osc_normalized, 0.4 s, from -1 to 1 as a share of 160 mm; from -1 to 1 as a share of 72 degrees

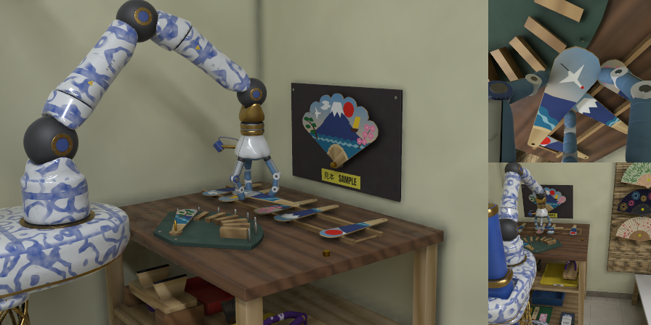R 546 -56 85, -1 2 -100, 99 12 0, 72, tips 0 -38 147, 40 25 147, -40 24 147. Base. Camera -391 -1358 473, 56 80 -19, 82 -58 -3

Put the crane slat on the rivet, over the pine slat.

[-0.182, 0.298, -0.040, 0.012, 0.018, -0.471, 0.04, 0.000, 0.000, 0.000, 0.000, 0.000, 0.000, 0.000, 0.000, 0.000, 0.000, 0.000, 0.000]
